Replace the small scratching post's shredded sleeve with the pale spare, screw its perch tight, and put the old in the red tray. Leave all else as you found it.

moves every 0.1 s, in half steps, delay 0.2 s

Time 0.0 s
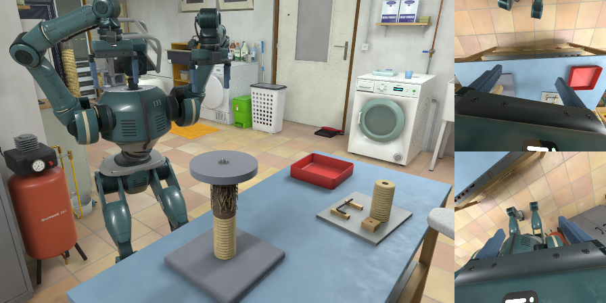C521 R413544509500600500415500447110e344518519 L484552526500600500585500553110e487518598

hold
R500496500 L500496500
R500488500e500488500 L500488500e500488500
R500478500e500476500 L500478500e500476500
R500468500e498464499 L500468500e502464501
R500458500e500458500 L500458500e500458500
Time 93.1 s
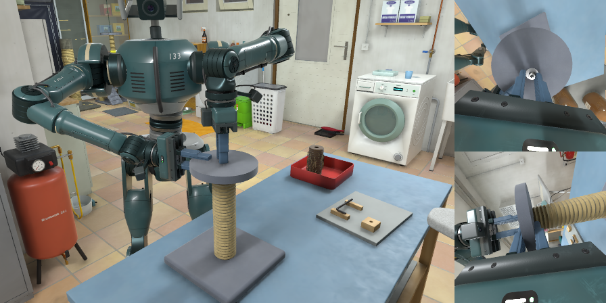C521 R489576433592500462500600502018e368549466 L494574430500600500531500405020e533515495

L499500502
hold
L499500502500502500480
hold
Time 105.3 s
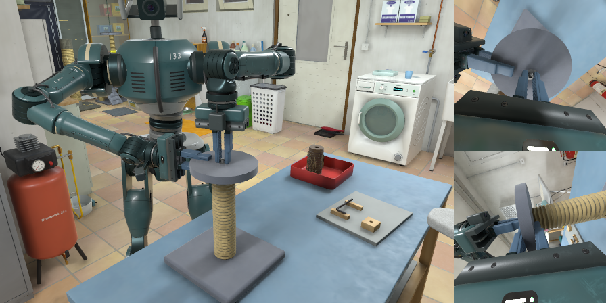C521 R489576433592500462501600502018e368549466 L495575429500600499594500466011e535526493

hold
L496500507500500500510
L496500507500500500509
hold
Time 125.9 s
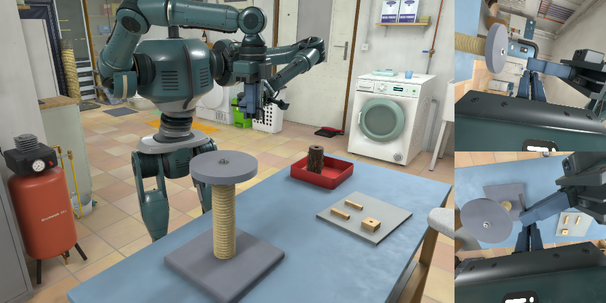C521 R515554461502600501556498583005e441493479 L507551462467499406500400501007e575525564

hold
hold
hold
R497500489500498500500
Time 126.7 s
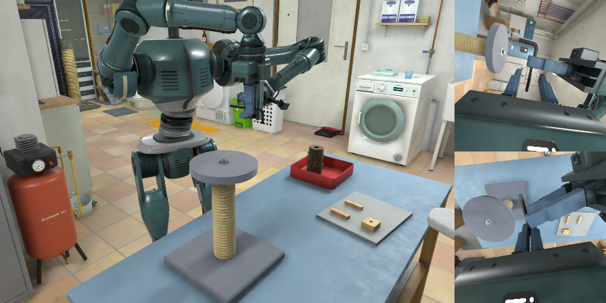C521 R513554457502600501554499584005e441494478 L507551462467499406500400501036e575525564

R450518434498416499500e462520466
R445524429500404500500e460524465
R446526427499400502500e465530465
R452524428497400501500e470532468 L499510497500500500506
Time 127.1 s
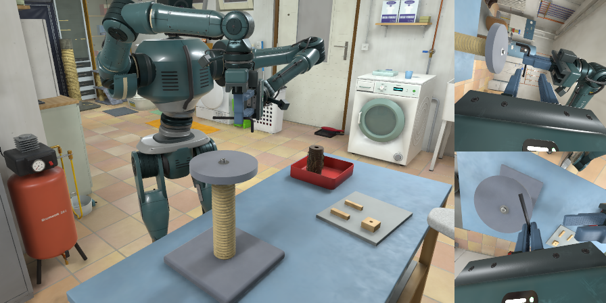C521 R504557444502600500505500600005e434498472 L507551462467499406500400501036e575525564

R459524434500400500500e478536474 L497530494
R466524441500408500500 L493550487
R476522453500422500500 L491570484
R487520470498440499500 L490580481
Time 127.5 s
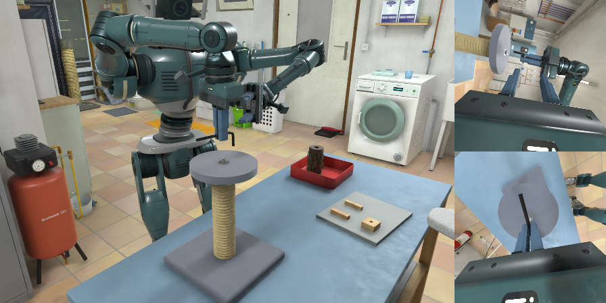C521 R495562429501600500437500578005e428505465 L507555461467500406500400501042e574527563

R497518485498460499500 L488582480
R503512495500478500500 L485572469
R503504499500490500500 L480556453
L478534440501500498490
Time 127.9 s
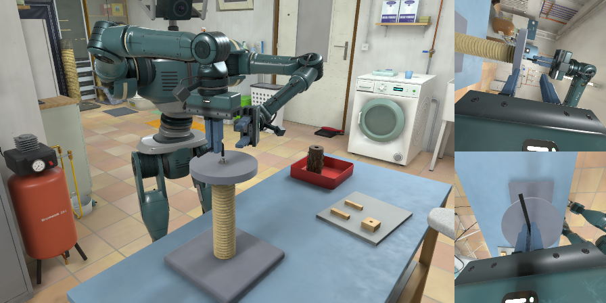C521 R493567423502600500412501547005e427511462 L504573455467499406500400501042e571541554

L476516435
R500500500 L478504440
L483500452
L489500469502500501468
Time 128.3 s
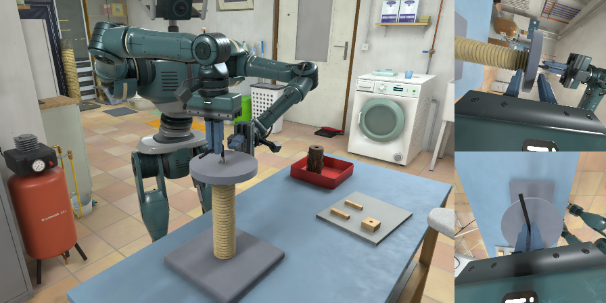C521 R493567423502600500411502546005e427511462 L499577442467500406499400501032e564545543

L496500486
L499500497
hold
hold
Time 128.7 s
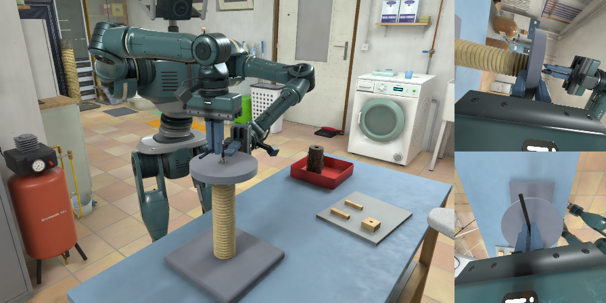C521 R493567423502600500411501546005e427511462 L498577438467500406500400500018e562545540

hold
R499502497
R500506496
R499508497
R500506500
R500506500
R500508500
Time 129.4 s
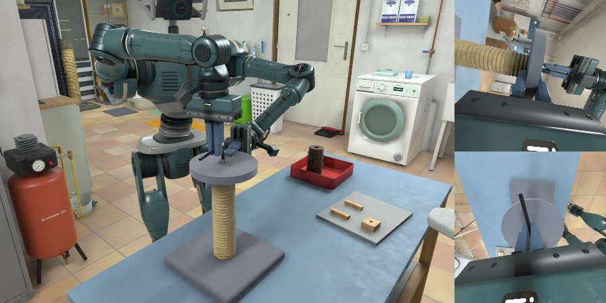C521 R493568423502600500411502546005e427511462 L498577438467500406500400500018e562545540

hold
hold
hold
R496500503500522500500
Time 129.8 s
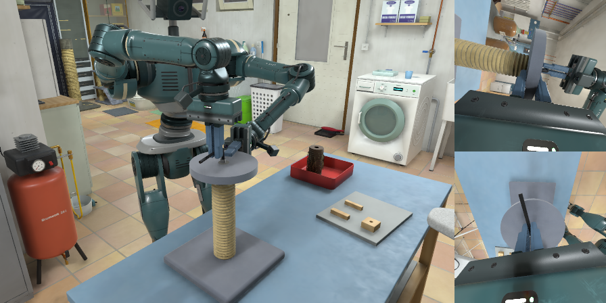C521 R493569423502600500411502546005e427512462 L498577438467500406500400500018e562545540

R490500506500544500500
R488500509500556500500
R487500511500562500500e485478503
R490500515500568500500
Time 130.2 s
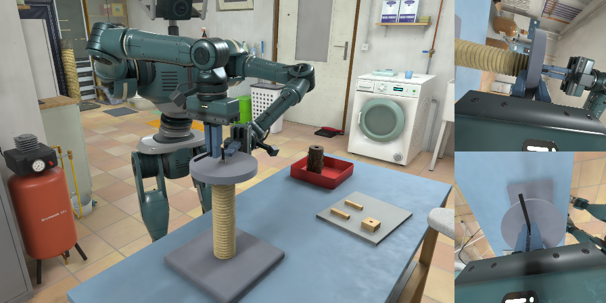C521 R492569424502600499423502563005e426511461 L497577438466500406500400500018e562545540

R490500518500574500500
R491500520500578500500
R495500522500582500500
R499500522502586501500e492492502
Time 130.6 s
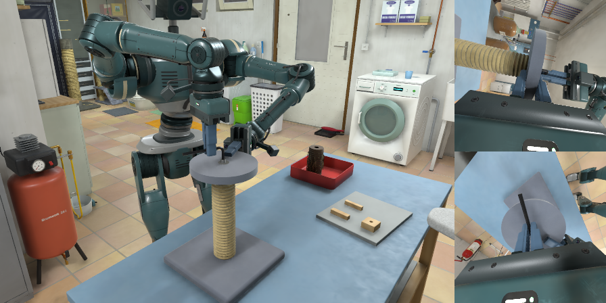C521 R489569427501600498462502593005e423506462 L498577438466500406500400500018e562545540

R503500524500588500500
R507500524500590500500
R510500524500592500500e504496505
R515500522500592500500
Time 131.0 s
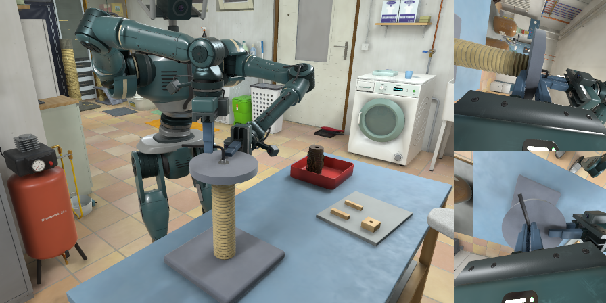C521 R489569432500600498522502598005e421504463 L498577438466500406500400500018e562545540

R519500519501590498500
R521500516498588499500e516500504
R523500512498588499500e519504503
R525500509499586497500e524500506
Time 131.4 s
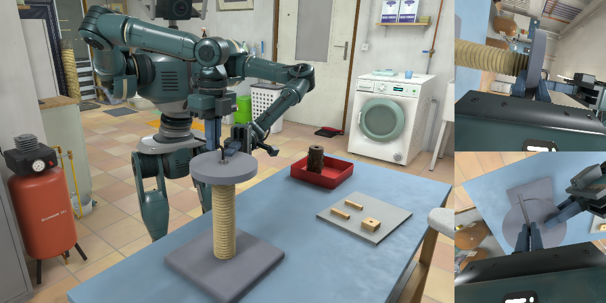C521 R491569436499600499575502566005e422502464 L498577438466500406500400500018e562545540

R527500505499582497500e524504506
R526500503499576497500e522510501
R525500500499572497500
R524500497498566499500
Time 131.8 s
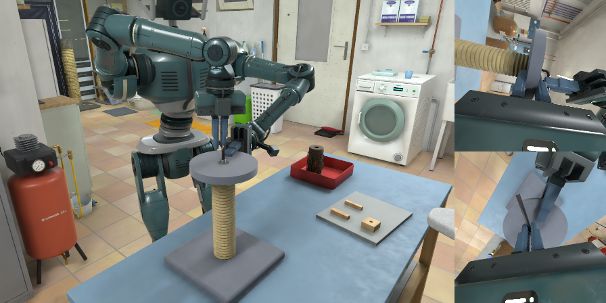C521 R495569438498600499599503515006e426503465 L498577438466500406500400500018e562545540

R523500495498558499500
R519500494499538497500
hold
hold
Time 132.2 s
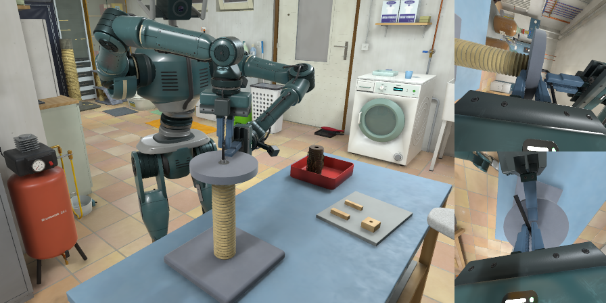C521 R498569438497600501597503475007e431504466 L498577438466500406500400500018e562545540

R512500495497512496500
R514500496497518496500
R515500494499520497500
R515500494499520497500
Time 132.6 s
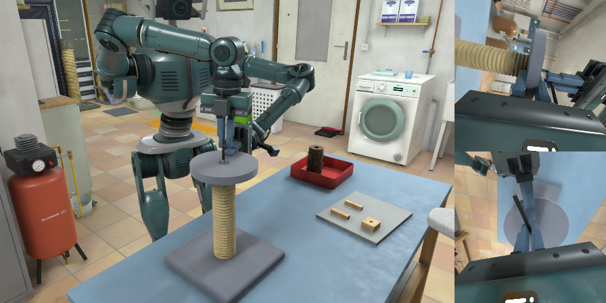C521 R498569438497600501596503471008e431504467 L498577438466500406500400500018e562545540

R515500494497516496500e506508497
hold
hold
hold
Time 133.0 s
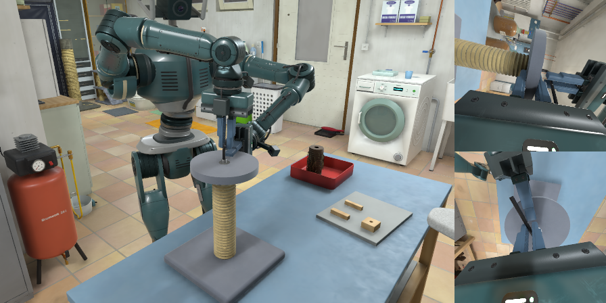C521 R498569438497600501593503463009e431505466 L498577438466500406500400500018e562545540

R511500497497496496500
R508500498497488496500
R505500498499482497500
R505500498499482497500
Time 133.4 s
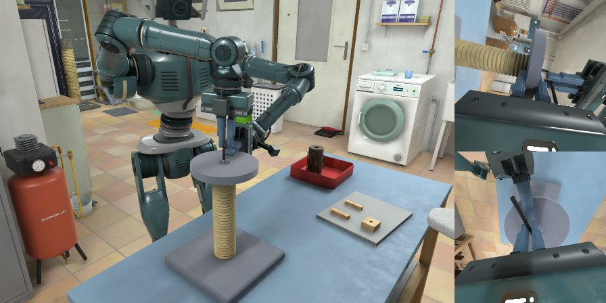C521 R498569438497600500595503469008e431504466 L498577438466500406500400500018e562545540

R504500497499482497500
R501500498499482497500
R502500496498490499500
hold
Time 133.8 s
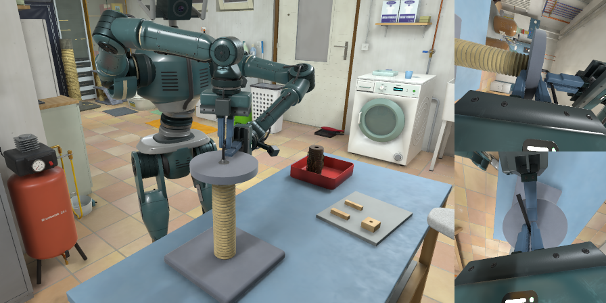C521 R498569438498600500599502483005e430505466 L498577438466500406500400500018e562545540

hold
R502500496499496497500
R499500497499492497500
R499500497500494500500
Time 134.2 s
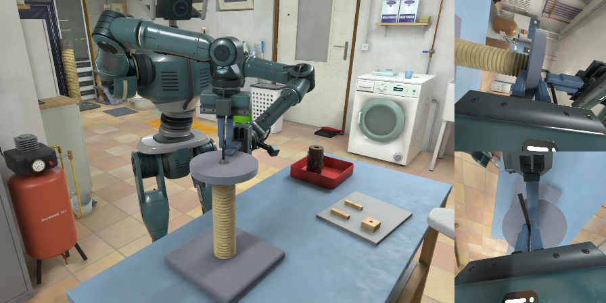C521 R498569438498600500599502487005e429505465 L498577438466500406500400500018e562545540

hold
hold
hold
hold
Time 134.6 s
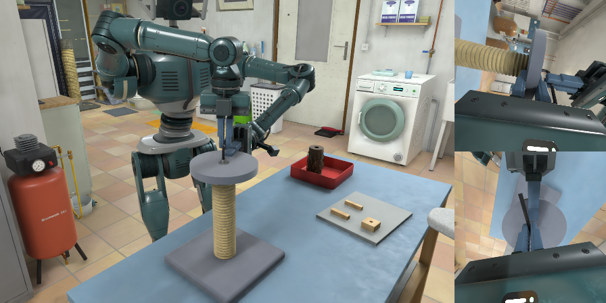C521 R497569438498600500599502489005e429505465 L498577438466500406500400500018e562545540

R500498500
R500496500
R500492500
R498490499
R498488499
R500490500
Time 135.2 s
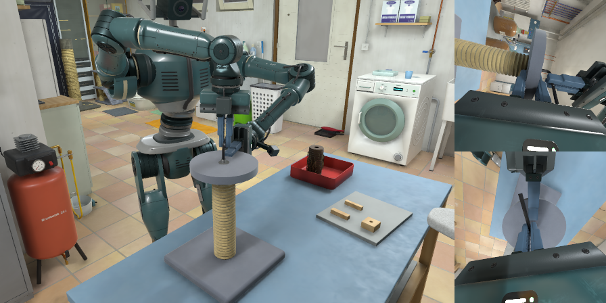C521 R497568438498600500599502490005e429504465 L498577438466500406500400500018e562545540

hold
hold
hold
L498500499500498500512
hold
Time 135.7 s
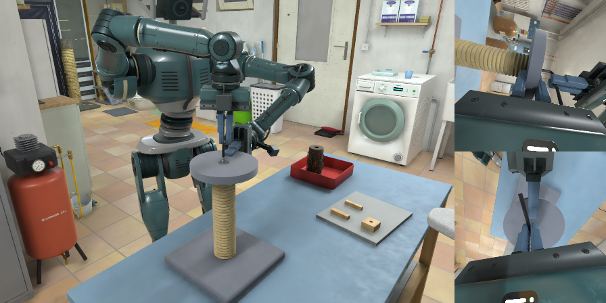C521 R497567438498600500599502490005e429504466 L498577438466500406500400500018e562545540

hold
hold
R503498504500494500500 L506500510
R505496512500482500500 L511500526
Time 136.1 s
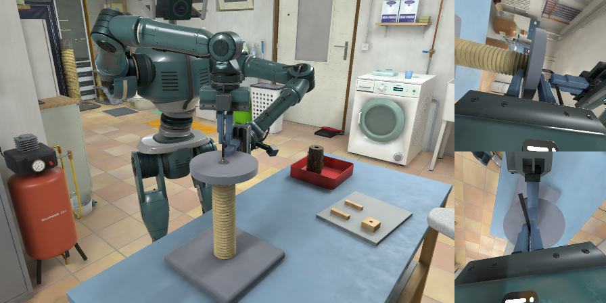C521 R497567438498600500599502490005e429504466 L497577438467500406500400500030e561545540

R513494526500462500500 L519500549
R523496538501442498500 L526500573
R532500549501422498500 L532490588500500500494
R540502556501406498500 L531476590
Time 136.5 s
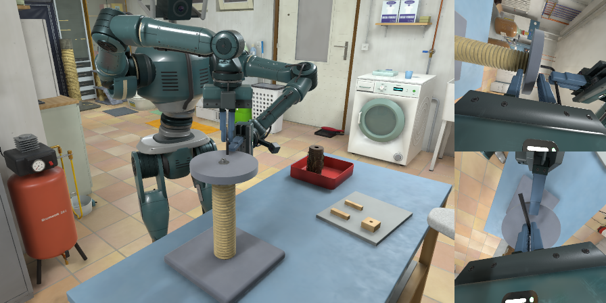C521 R500566443499600499599502516005e429503466 L501578448467500405500400500030e567544547

R541502554503406499500 L527458583
R539504546503416499500 L524442572
R536502538501438498500 L519444558
R535502535501468498500e531500515 L512456541
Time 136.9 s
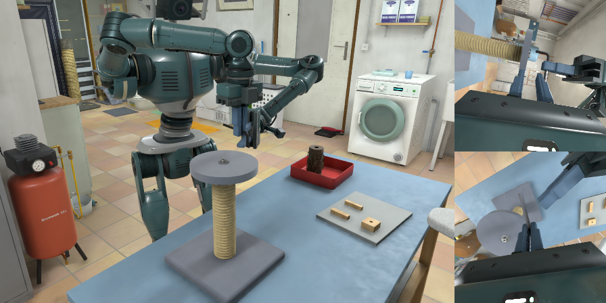C521 R507566453500600500573501568005e433505467 L506571464467500405500400500024e574540559

R529502527500488500500 L507474524
R515500515 L504488509
hold
hold
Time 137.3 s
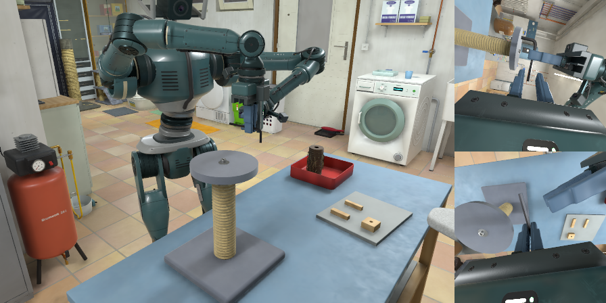C521 R514567460500600500556500583005e439506469 L509563472467500406500400500024e577534571

hold
hold
L496500486500500500497
L493500471502502501497
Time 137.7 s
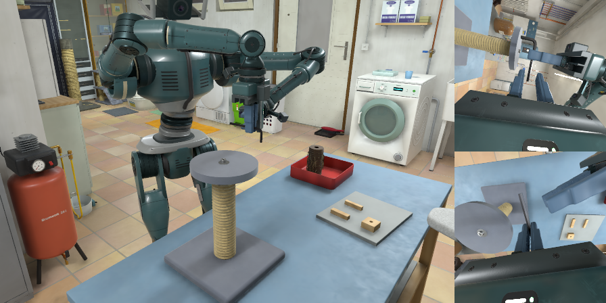C521 R514567460500600500556500583005e439506470 L509563471467500406500400500024e577534571

L490500460
L491500458
L490500465
L490500472
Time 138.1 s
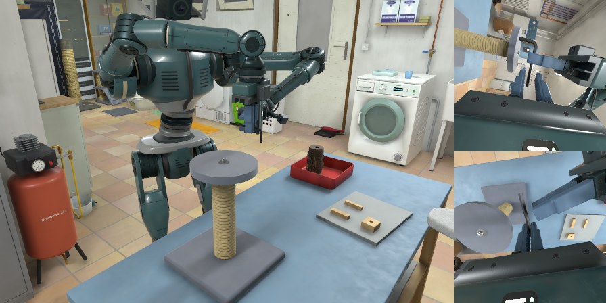C521 R514567460500600500556500583005e439506470 L507563465466501406500400499021e576533566

L494500485
L498500495
R500500500
L500500500500500500479
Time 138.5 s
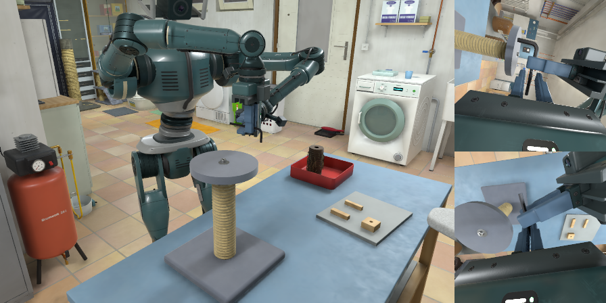C521 R514567460500600500556500583005e439506470 L506563460466501406500400499021e574533560

hold
hold
hold
hold
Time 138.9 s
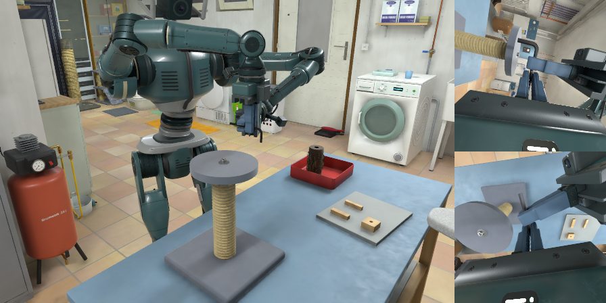C521 R514567460500600500556500583005e439506470 L506563460466501406500400499007e574533560

hold
hold
L500500500500500500500
hold
hold
R500500500500500500519
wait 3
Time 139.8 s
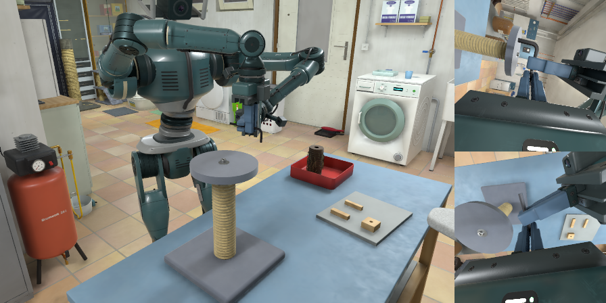C521 R514567460500600500556500583009e439506469 L506563460466501406501400499006e574533560

hold
hold
R500488500
R500466500
R486440504500500500536 L505500512
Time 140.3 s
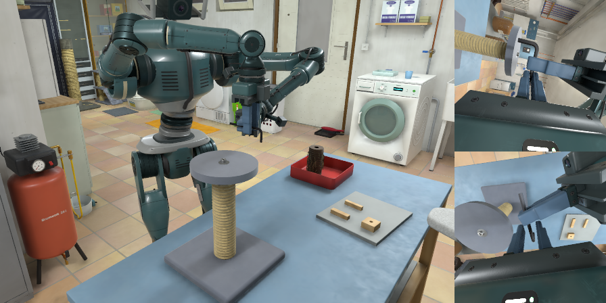C521 R514566460500600500556500583024e439506469 L506563460466501406500400499006e574533560

R460422510 L512502532
R430426516 L530508550489502494500
R403446520 L555518562475502484500
R407470520 L571526557462502473500
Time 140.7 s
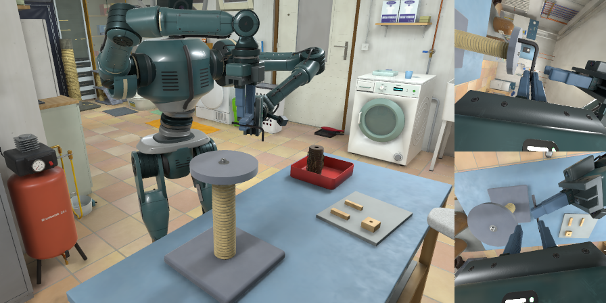C521 R506552461500600499556500583043e431498470 L509564466466499406499400502006e576535567

R435484515502500501500 L574528536457504465500e507534554
R460492510 L567528519458508461500e500512516
R475496504 L569534515455516453500
L574538520455522441500
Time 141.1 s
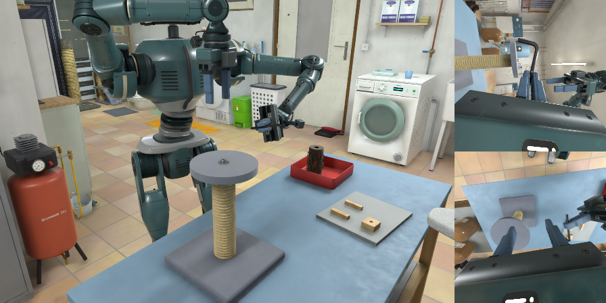C521 R491547465500600500556500583060e415493468 L524569474461480410477408530006e579542580

L573544524460530431500e499506497
L572550523471534423500e499504493
R500500500 L571554520484534421500e500496488
L572554519495534417500e499484486
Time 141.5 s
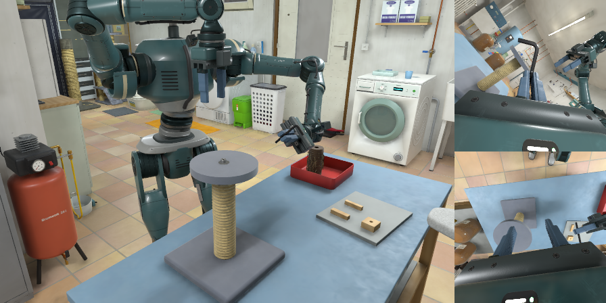C521 R489547465500600500556500583060e414493468 L538577478438479425452434558006e579543579

L572556519505532416500e498472483
L575558518515528417500e500466479
Re499496502 L579560518524524418500e497464480
L585558519531518419500e496466482
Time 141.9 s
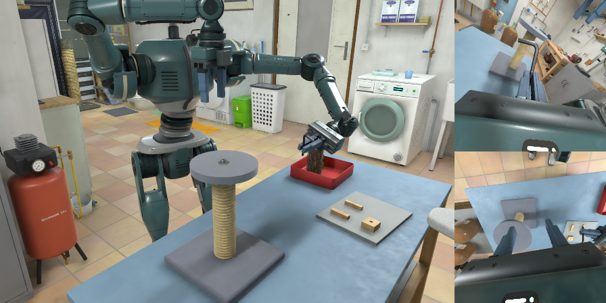C521 R489546465500600500556500583060e414493468 L554589482421521443439470573006e579540576

L590556522535512419500e495464479
L597558523540508419500e494474474
L599560522539504424500e492486468
L599568522535500435500e491504463
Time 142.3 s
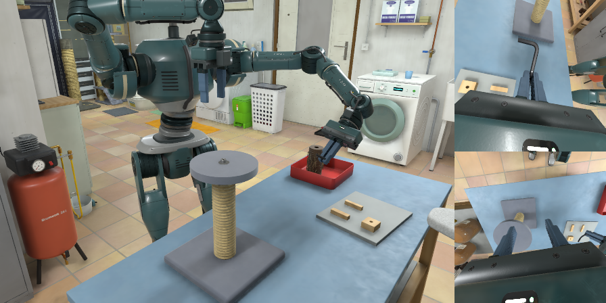C521 R489546465500600500556500583060e414493468 L572601486444574463436490576006e578533572

L583574518526500453500e490520465
L557580513512500477500
L533578507
L514564503
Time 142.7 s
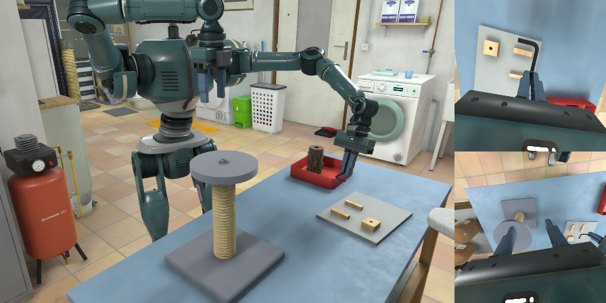C521 R489546465500600500556500583060e414493468 L592618490480596483434500575006e575536564

L502542501
hold
L498504499
L500500500
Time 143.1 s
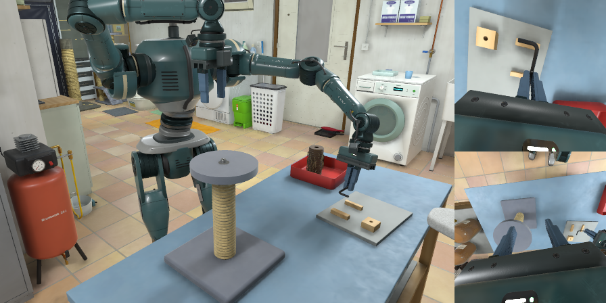C521 R489547465500600500556500583060e414493468 L594627491480596483434500575006e574542561

hold
hold
L498516499
L496534498
L496548495
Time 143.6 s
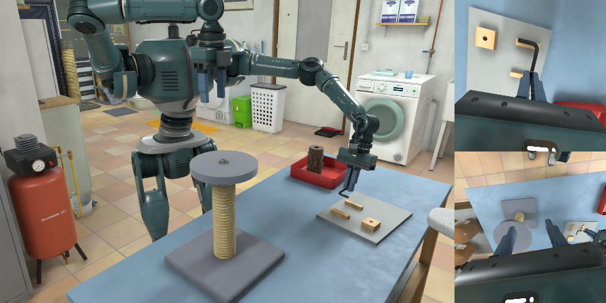C521 R489547465500600500556500583060e414493468 L594628491480596483434500575006e574542561

L496550495
L496540498501500498500
L498524499
L500516500
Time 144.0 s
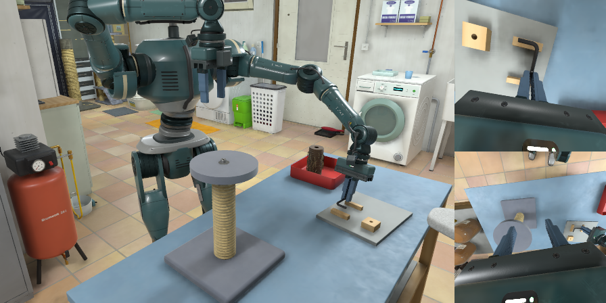C521 R489547465500600500556500583060e414493468 L593637490480596483434499575006e572548558

L500514500
hold
hold
L500500500
